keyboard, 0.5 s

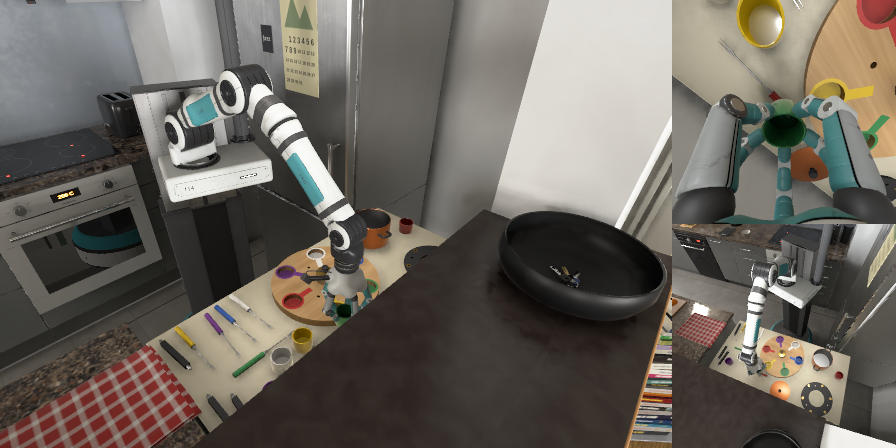R 26 714 669, 0 100 -1, 76 1 65, 46, tips 0 -31 146, 30 -11 146, 18 25 146, -18 25 146, -30 -10 145. Base. Camera 809, 0 55 83, 100 0 0

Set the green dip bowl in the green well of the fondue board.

> d53 f5 w124 q8 x15 index 1 1 0 little -1 1 1
